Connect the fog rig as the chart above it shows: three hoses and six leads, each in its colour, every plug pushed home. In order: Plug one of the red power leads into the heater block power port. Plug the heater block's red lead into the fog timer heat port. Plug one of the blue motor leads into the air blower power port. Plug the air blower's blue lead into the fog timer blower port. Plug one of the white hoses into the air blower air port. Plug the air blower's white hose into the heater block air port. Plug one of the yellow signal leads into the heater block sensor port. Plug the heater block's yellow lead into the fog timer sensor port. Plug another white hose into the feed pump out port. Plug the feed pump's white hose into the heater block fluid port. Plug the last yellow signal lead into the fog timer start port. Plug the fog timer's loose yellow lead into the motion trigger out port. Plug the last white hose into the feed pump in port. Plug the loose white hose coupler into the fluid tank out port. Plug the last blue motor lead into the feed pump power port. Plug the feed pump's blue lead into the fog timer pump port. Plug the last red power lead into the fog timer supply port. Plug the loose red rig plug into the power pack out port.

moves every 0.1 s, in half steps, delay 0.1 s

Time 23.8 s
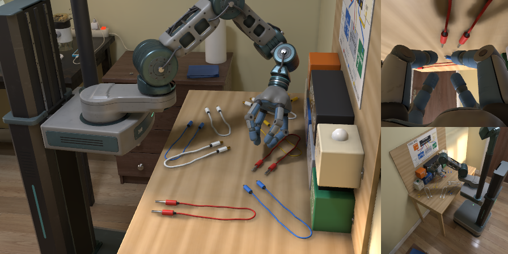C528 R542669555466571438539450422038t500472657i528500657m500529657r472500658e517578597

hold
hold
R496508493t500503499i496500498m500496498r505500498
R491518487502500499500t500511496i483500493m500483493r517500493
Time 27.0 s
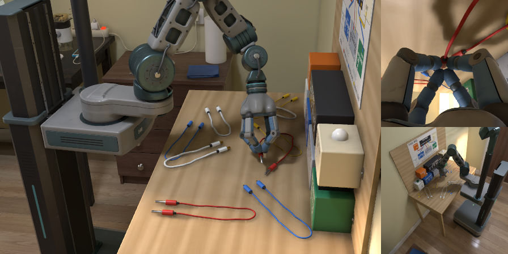C528 R540675551506588452577466446006t500483654i516500654m500508650r491500651e499560581

R502494499514446504500
R504496501511446505500i462500469
R502496499511446505500t500524485i462500469r529500477
R505496497509446505500
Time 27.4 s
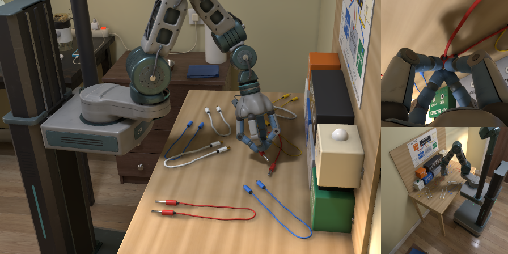C528 R541674551520592466594472479004t500484653i513500653m500508650r491500650e489556572

R505496497507444504500
R506496500505444503500
R506498500501444502500
R507498498500444500500
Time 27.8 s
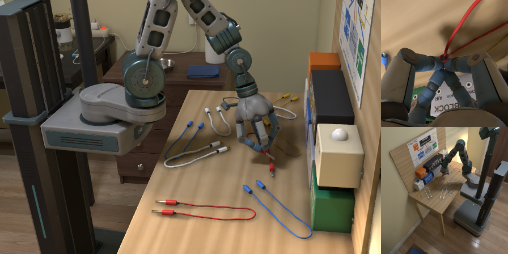C528 R542673551528594480595475517005t500484653i513500653m500508650r491500651e482554563

R509500498497444495500
R511500499497446489500
R515502500496454478500e484506467
R523504498494464467500e490512468
